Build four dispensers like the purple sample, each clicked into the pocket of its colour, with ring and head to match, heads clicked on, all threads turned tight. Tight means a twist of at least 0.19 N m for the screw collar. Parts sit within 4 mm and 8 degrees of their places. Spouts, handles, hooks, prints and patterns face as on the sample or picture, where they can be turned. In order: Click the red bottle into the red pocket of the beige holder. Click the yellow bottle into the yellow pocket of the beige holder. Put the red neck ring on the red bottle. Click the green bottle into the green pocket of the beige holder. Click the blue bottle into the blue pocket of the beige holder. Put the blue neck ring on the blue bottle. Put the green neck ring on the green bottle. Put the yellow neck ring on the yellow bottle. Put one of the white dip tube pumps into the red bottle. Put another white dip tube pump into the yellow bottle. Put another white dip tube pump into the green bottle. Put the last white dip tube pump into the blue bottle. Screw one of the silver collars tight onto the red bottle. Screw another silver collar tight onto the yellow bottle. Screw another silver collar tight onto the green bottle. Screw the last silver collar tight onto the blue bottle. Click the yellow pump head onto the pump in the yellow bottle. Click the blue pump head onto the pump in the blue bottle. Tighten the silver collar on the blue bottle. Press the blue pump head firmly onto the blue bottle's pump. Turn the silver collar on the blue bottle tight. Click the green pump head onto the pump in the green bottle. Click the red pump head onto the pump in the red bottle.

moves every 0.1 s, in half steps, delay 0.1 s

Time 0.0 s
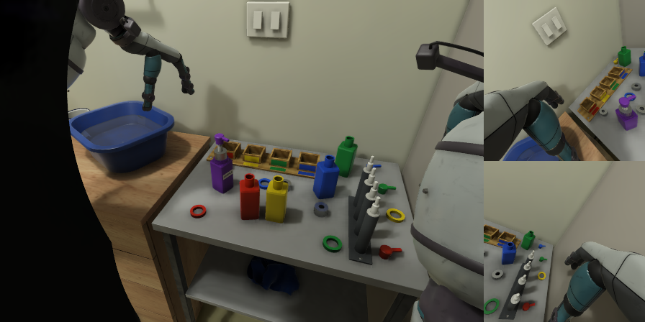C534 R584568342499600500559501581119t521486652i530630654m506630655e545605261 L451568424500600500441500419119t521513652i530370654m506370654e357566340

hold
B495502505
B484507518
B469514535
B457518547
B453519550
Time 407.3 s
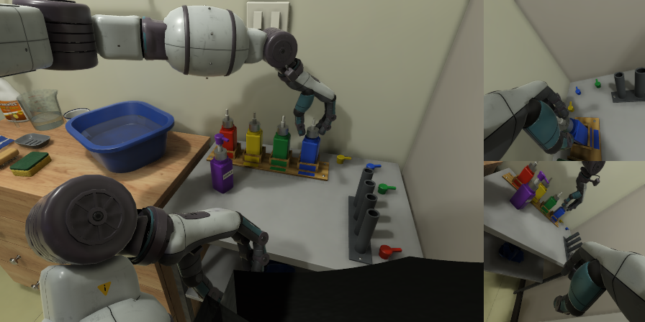C534 R495601312534592483568488573050t522523654i530593655m506593654e487626220 L548595424499600499407499463038t520472653i530413654m506414654e416522385

L503496501500432500500i500502500
L502500499501428502500
L502500499503426501500
L501500502500418500500i500501500m500501500e547498496
L501502502500406500500
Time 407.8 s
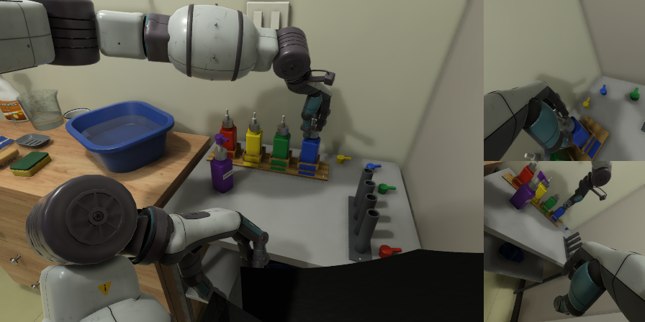C534 R496601312534592483568488573050t522523654i530593655m506593654e487626220 L549594425500600499442499419034t521469653i530415654m505414654e419521385

L503500501501396502500e589504487
L502504499500390504500
L502500499500388504500e617512471
L499502498500388504500
L500502500500388504500e624518454
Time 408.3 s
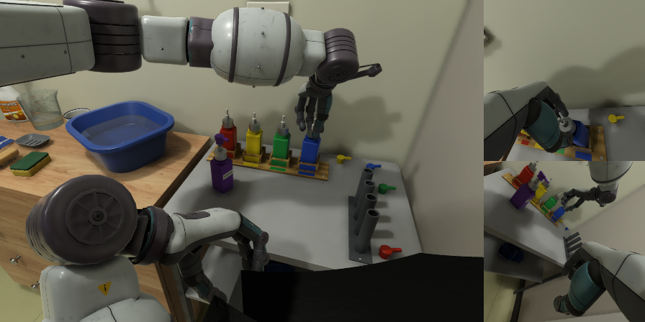C534 R496601312534592483568488573050t522523654i530593655m506593654e487626220 L549594425502600499532498405034t521470653i530415654m505415654e440523381

L500504500500390504500
L499502498498398505500
L498502496497410504500e608508442
L498502496499438503500
L500502496499470503500
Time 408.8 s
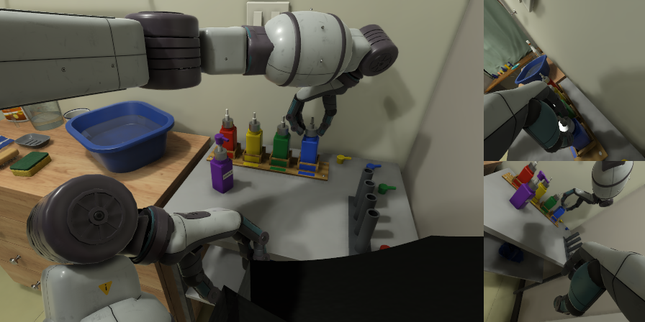C534 R496601312534592483568488573050t522523654i530593655m506593654e487626220 L548594426502600500594498465034t521470653i530415654m505415654e469527369

hold
hold
hold
L500500500
hold
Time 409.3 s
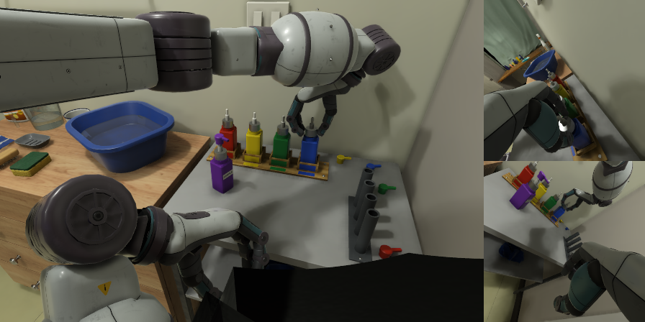C534 R496601312534592483568488573050t522523654i530593655m506593654e487626220 L548594425501600500596499471034t521470653i530415654m505415654e474527366

L498498501
hold
hold
hold
L499500503t500497500i500501500m500501500
L500500504500502500500t500495500i500504500m500504500
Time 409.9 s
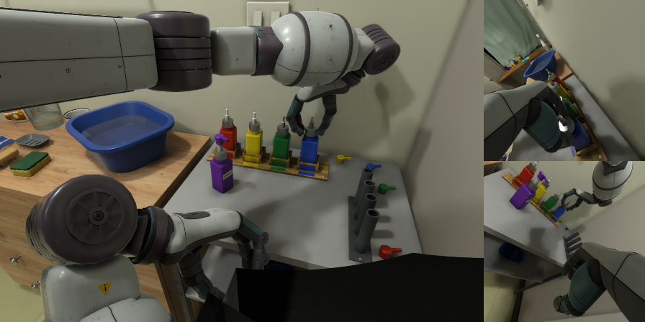C534 R496601312534592483568488573050t522523654i530593655m506593654e487626220 L548594426501600500596499471033t521469653i530415654m505415654e474527366

L500500504500508500500t500495500e493492508
L501500502500518500500t500501500i500504500m500504500e478492515
L500500500502546499500t500501500i500499500m500504501
L502498499502576499500m500504501
L500498500500598500500m500505500e393478555
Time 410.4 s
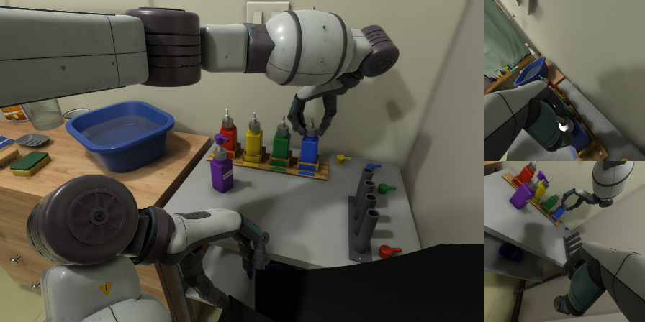C534 R496601312534592483568488573050t522523654i530593655m506593654e487626220 L548594426501600500586500450029t521469654i530417655m505421655e469526369

L501498497499608498500m500506500
L501498497499610498500m500506500e381472548
L503500496499612498500m500506500
L503498496501612497500m500506500e385480532
L501500497498610496500m500506500
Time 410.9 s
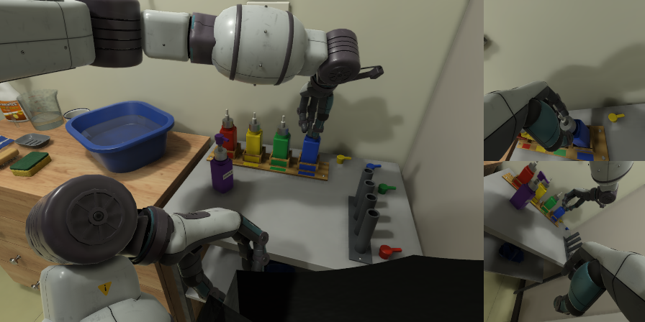C534 R496601312534592483568488573050t522523654i530593655m506593654e487626220 L549594425499600499508500400025t521468654i530416655m505429655e441520381

L501496497498604496500t500497500i500501500m500501500e404490517
L502498499498598496500t501491498i500505499m501502498e426482511
L502498499500588496500t501484497i499509498m501503498e443480507
L502498499498576496500t502482495i499512497m501505497
L500498500498568496500t501484496
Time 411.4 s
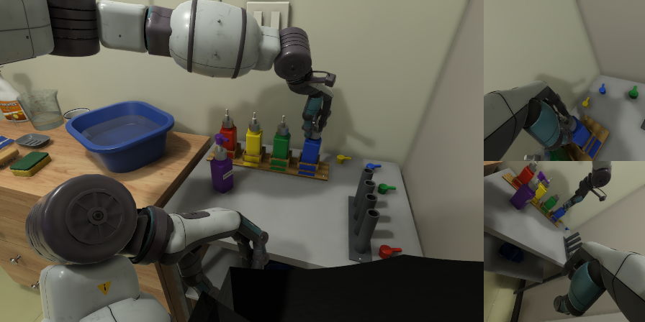C534 R496601312534592483568488573050t522523654i530593655m506593654e487626220 L549595425499600500430499429018t522464653i530417655m506434654e421516385

L502498499498564496500i500513497
L500498500499562498500m500503499
L502498499499562498500i500514497e505524497
L502500499497562499500t501485496
L502500499499566498500e527554492
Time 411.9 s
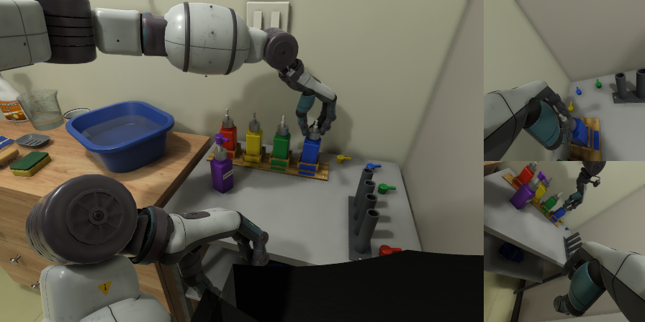C534 R496601312534592483568488573050t522523654i530593655m506593654e487626220 L549594424499600500402499478017t521463653i530417655m506435653e418520385

L502500499500570500500e541572485
L501500497500558500500
L499500498500530500500
hold
Lt503485496m500501500
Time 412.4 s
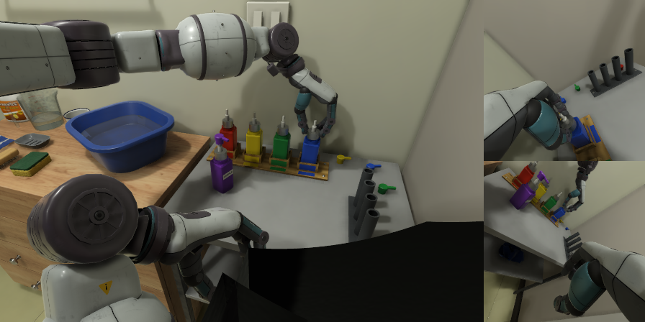C534 R496601312534592483568488573050t522523654i530593655m506593654e487626220 L550594424500600500402500521016t521463653i530417655m506435653e425532383

hold
hold
L502500499i499513496
Lt501493499i500506499m500501500
L500500500t500501500i501500500m500499500
Li500499500
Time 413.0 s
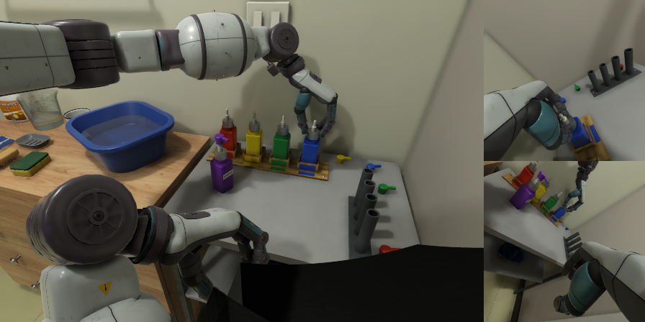C534 R496601312534592483568488573050t522523654i530593655m506593654e487626220 L549594424500600500402500521017t521464653i530417655m506435654e425531383

hold
Lt500501500i499499500m500498500
Li500499500m500497500
Lt500505500i500495500m500492501
Lt500508500i500492499m500486500
Lt501507500m500483500
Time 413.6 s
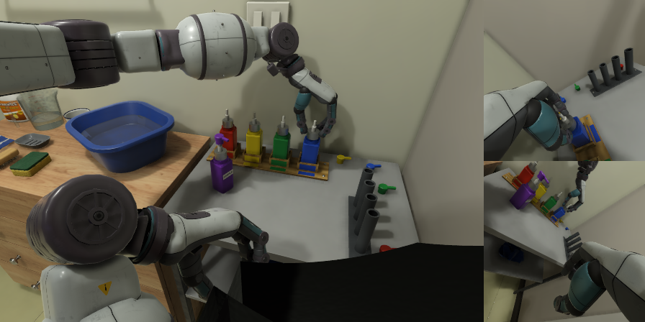C534 R496601312534592483568488573050t522523654i530593655m506593654e487626220 L549594424500600500402500521023t521466653i530414655m506432653e425531383

Lt501503500i500497499m500480499
Lt501500500i500501500m500489501
Lt500499500i500503500m500496501
Li500504500m500502501
L500502500
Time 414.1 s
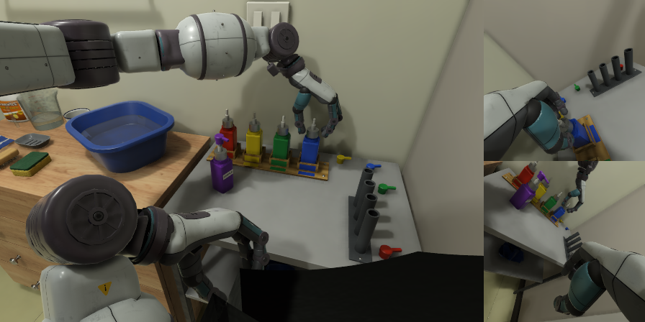C534 R496601312534592483568488573050t522523654i530593655m506593654e487626220 L549594424500600500402500521042t521472653i530409654m506411654e425531383

Li500503500
L500502500
hold
hold
hold
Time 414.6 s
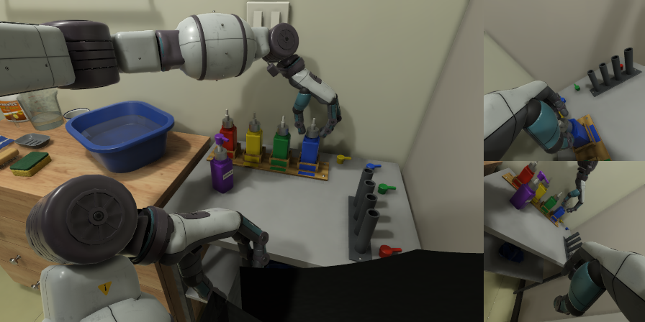C534 R496601312534592483568488573050t522523654i530593655m506593654e487626220 L549595424500600500402500521039t521472653i530413654m506412654e426532383

hold
L500500500498472501500t500497500i500502500m500502500
L500500500498444501500i500501500m500501500
L498498501500432500500t499500500i500499500m500499500
L500498500501432497500t500499500i500499500m500499500
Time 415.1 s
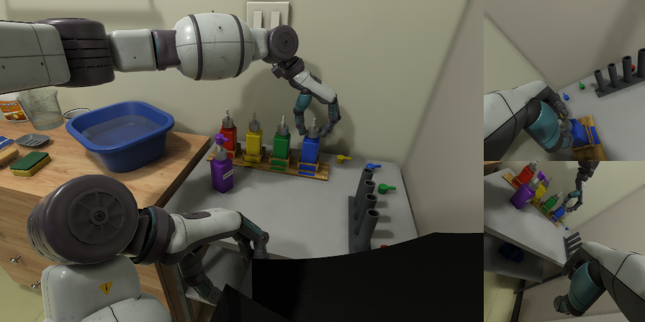C534 R496601312534592483568488573050t522523654i530593655m506593654e487626220 L549595424499600499400499496035t521470653i530414654m506413654e420529384

L500500500502434499500t500494499i500504500m500502500
L503500501502434499500t500499500i500502500m500502500
L501500502500432500500t500497500m500501500
L500500500500428500500t500502500m500501500
L500500500502426499500
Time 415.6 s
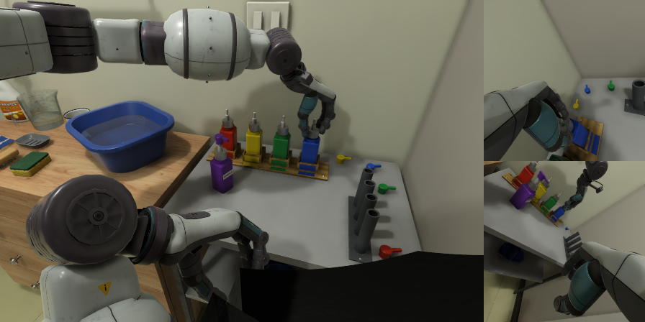C534 R496601312534592483568488573050t522523654i530593655m506593654e487626220 L549595424500600499416499445032t521467653i530415654m506414654e417524385

L501502502503420501500t500502500
L499502503501408502500
L501500502501396502500e584506487
L501500502501388502500
L503500501502386504500e620510472
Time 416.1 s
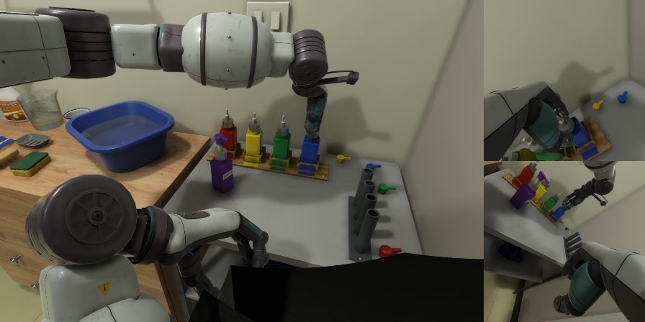C534 R495601312535592483568488573050t522523654i530593655m506593654e487626220 L549595425502600499488499401033t521469653i530415654m506415654e433527382

L500504500500386504500
L500502500500386504500e631516454
L498502501500384504500
L499502498500390504500
L498506496498404505500e619496439
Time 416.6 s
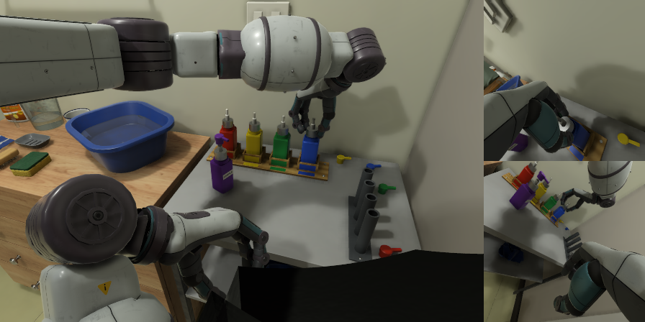C534 R496601312535592483568488573050t522523654i530593655m506593654e487626220 L549594426503600500571498430033t521469653i530415654m506415654e458530374

L498502496498430505500e592476452
L497498499500464504500
hold
hold
L500500500500500500500
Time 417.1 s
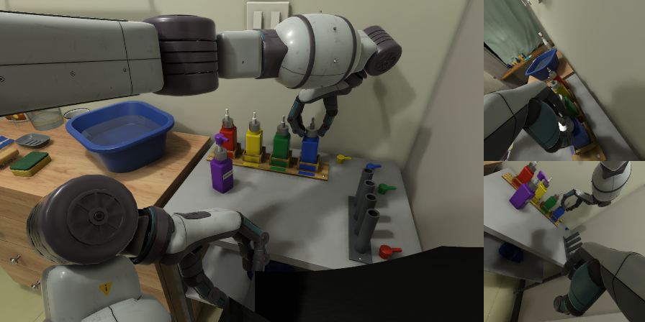C534 R496601312534592483568488573050t522523654i530593655m506593654e487626220 L549595425500600500597500474033t521469653i530415654m506415654e476529364

hold
hold
hold
hold
L497500504t500498500i500501500m500501500
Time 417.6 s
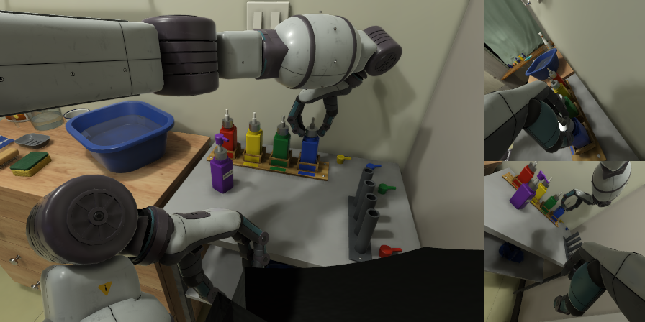C534 R496601312534592483568488573050t522523654i530593655m506593654e487626220 L549595425500600500597500474033t521469653i530415654m506415654e476529364

L496500506500502500500t500495500i500504500m500504500e495490504
L496500506500508500500e489486510
L499498503500516500500t500496500i500504500m500504500e479486517
L500500500500536500500t500501500i500499500m500504500
L500500500502554499500m500504501
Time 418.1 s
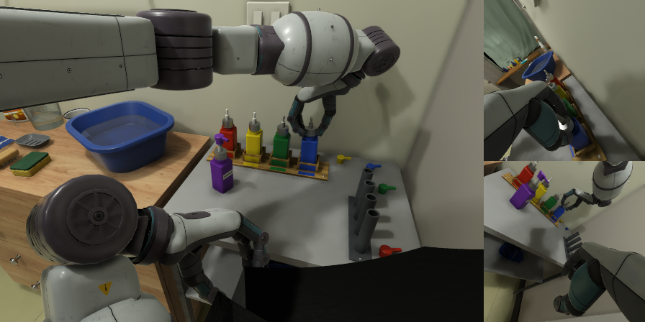C534 R496601312534592483568488573050t522523654i530593655m506593654e487626220 L548595426500600500594500466028t521466653i530417655m506419654e474526366

L500498500502568499500m500504501
L501498497499572498500m500505500e419482543
L501498497499568498500m500506500
L502498499499560498500m500506500
L502500499499556498500m500506500
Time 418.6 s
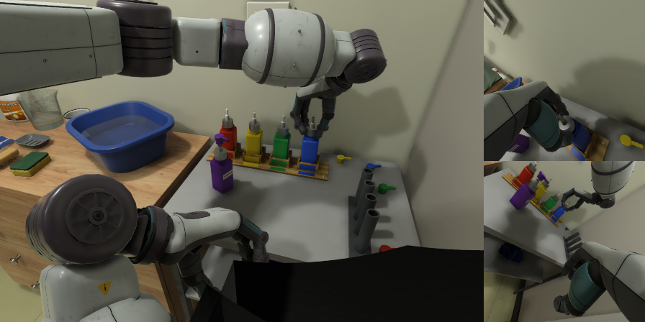C534 R496601312534592483568488573050t522523654i530593655m506593654e487626220 L548595426500600500559500420026t521468653i530416655m506426655e456523376

L502500499499556498500t500496499i500502499m500501499
L500500500499556498500t501489498i499507499m500502498
L500500500501554497500t502482495i499512497m500504497
L502498499501554497500t502481495i499513497m500505498
L502498499499556498500
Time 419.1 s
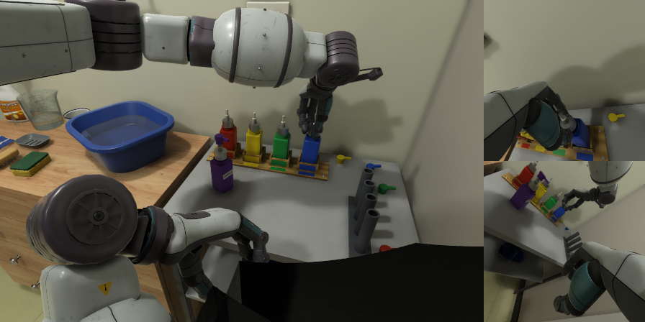C534 R496601312534592483568488573050t522523654i530593655m506593654e487626220 L549595426500600500514500401018t521463652i530417655m506432653e441522381

L502498499499556498500t502484496i500514496e443492511
L500498500499556498500t502484496i500515496m500502500
L502498499499556498500t502483496
L500500500499556498500e451496508
L500500500499556498500
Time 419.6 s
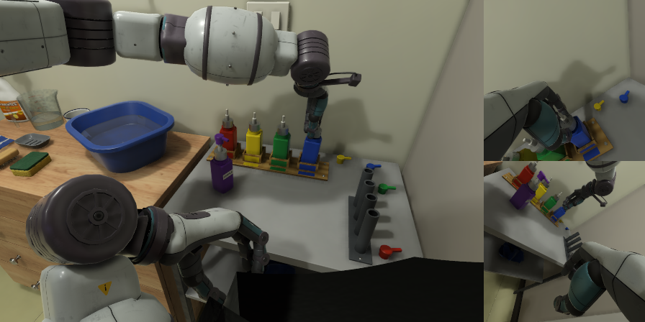C534 R496601312534592483568488573050t522523654i530593655m506593654e487626220 L549595425499600500460500408016t520462653i530417655m506435653e425520385

L500500500499556498500
L502500499499554498500
L503500501499554498500e475496503
L502500499497556499500
L500498500497556499500
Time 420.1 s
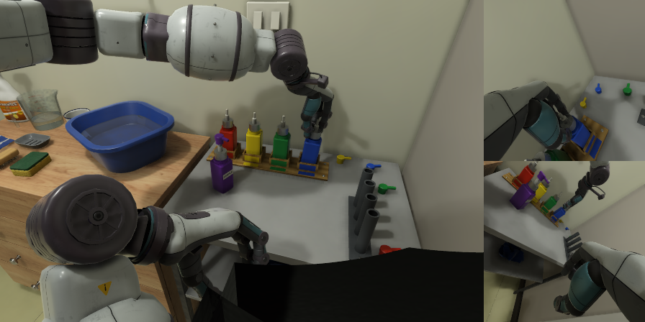C534 R496601312534592483568488573050t522523654i530593655m506593654e487626220 L549595425499600501424500435016t520462653i530417655m506435653e419520385

L501498502499556498500
L501500502499556498500
L500500500497556499500
L500500500497556499500e518524496
L502500499498556501500
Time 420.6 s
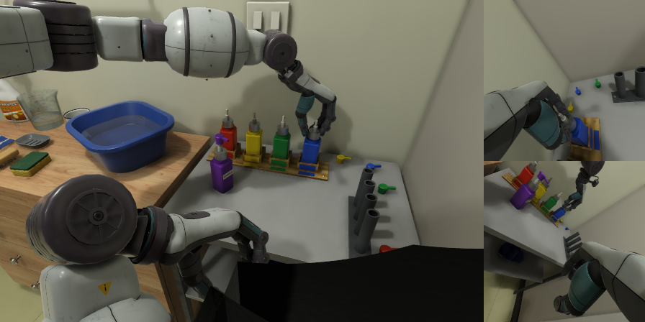C534 R496601312534592483568488573050t522523654i530593655m506593654e487626220 L549595425500600500401500484016t520462653i530417655m506435653e418524385

L501500497500552500500
L501500497500534500500
Lt504484495m500502499
hold
Lt504489497i500512497m500500499
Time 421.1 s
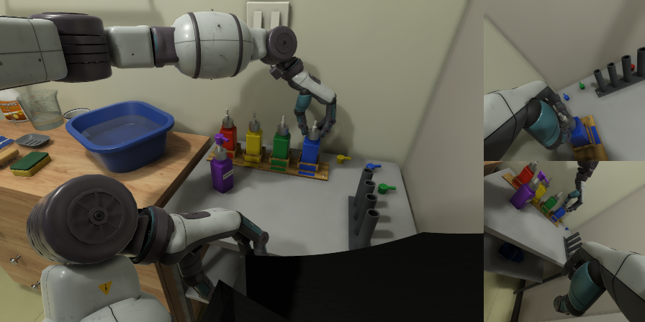C534 R496601312534592483568488573050t522523654i530593655m506593654e487626220 L549595424500600500400500509016t520462653i530417655m506435653e422528384

Lm500499500
Lt503492498i500509498
Lt501497499i499503499m500501500
Lt499500500i499500500m500501500
Li500499500m500499500
Lt500500499i500499500
Lt501500500i500499500m500498500
Lt501503500i500497500m500496500
Lt501507501i500493500m500489501
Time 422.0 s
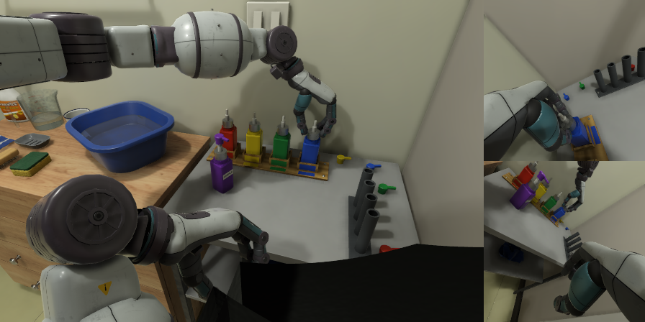C534 R496601312534592483568488573050t522523654i530593655m506593654e487626220 L549595424500600500400500509020t520465653i530415655m506433653e422528384

L500500500t501509500i500492499m500485500
Lt501506500i500495500m500481501
Lt501501500i500499500m500484501
Li500502500m500493501
Lt500499500i500503500m500500501
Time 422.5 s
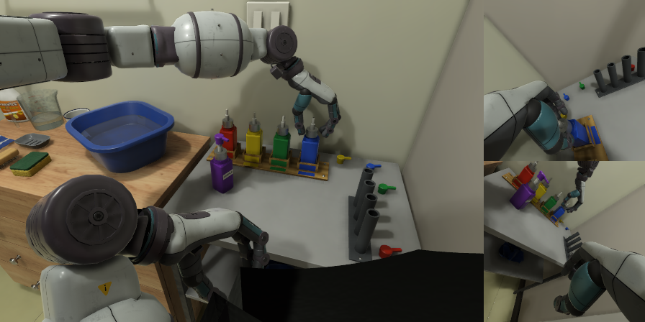C534 R496601312534592483568488573050t522523654i530593655m506593654e487626220 L549595424500600500400500509043t521472653i530408655m506410654e422528384

Li500503500
Li500503500
L501498497
Li500502500
hold
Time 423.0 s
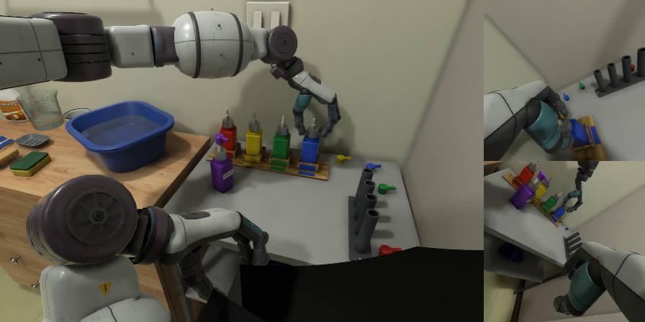C534 R496601312534592483568488573050t522523654i530593655m506593654e487626220 L550595424500600500400500509039t521471653i530412655m506412655e422528384

hold
hold
hold
L500500500500474500500t500498500i500502500m500503500
L500500500500448500500t500496500i500503500m500502500e470464507
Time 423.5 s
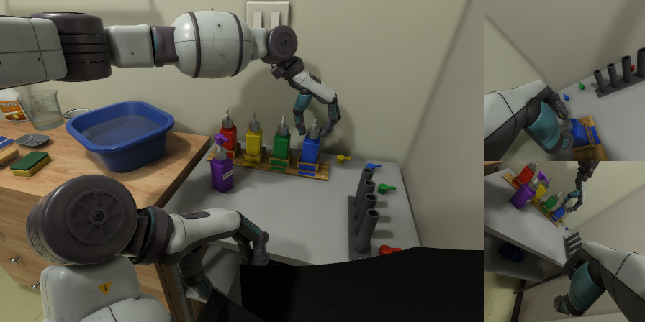C534 R496601312534592483568488573050t522523654i530593655m506593654e487626220 L550595424500600500400500508039t521472653i530413655m506412655e422528384

L498498501500436500500t500499500i500501500
L500498500500436500500t500497500i500502500m500501500e478486504
L500502500500436500500t500500501i500501500e484528499
L499502503502436499500t500499500i500501500e492556493
L500496504502428499500t500501500i500499500e506574484
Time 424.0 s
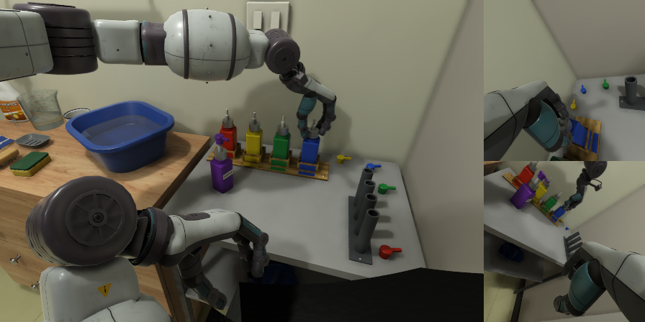C534 R496601312534592483568488573050t522523654i530593655m506593654e487626220 L549595424500600499411499453033t521469654i530416655m506415655e417525385

L499500503501416502500i500499500e528598476
L499504503501404502500e551584476
L499502503501396502500
L499498503504396503500
L501500502502408504500
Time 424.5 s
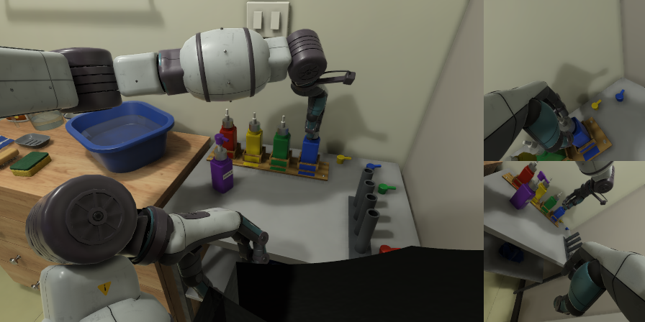C534 R496601312534592483568488573050t522523654i530593655m506593654e487626220 L549595425501600499481499402034t521469653i530415655m506415655e429544379

L500504500502432504500e572502484
L500502500502464504500
hold
hold
L497500499
